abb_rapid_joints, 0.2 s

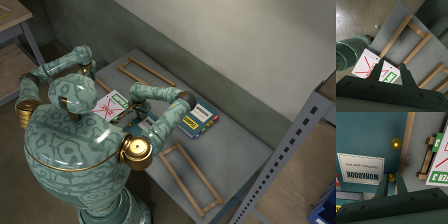R joints 97 20 -112 103 108 -81 111, 421 -60 65, 0 0 -100, 8 100 0, 21. L joints 65 47 -55 101 119 -131 4, 484 269 141, 0 0 -100, 100 0 0, 44. Torso joints 351. Base. Camera -377 -526 1353, 55 21 -81, 37 -93 1
T_ROB_R: MoveAbsJ [96.7,19.8,-112.3,102.8,108.0,-80.7,111.4], vmax, fine, tool0;
T_ROB_R: g_MoveTo 20.5;
T_ROB_L: MoveAbsJ [65.5,46.6,-55.1,101.2,119.3,-131.4,3.7], vmax, fine, tool0;
T_ROB_L: g_MoveTo 44.4;
Set_torso [351.3];
Set_base [0.0,0.0,0.0];

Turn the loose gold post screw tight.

T_ROB_R: MoveAbsJ [97.0,19.6,-112.7,102.6,108.3,-80.4,114.3], vmax, fine, tool0;
T_ROB_R: g_MoveTo 0.0;
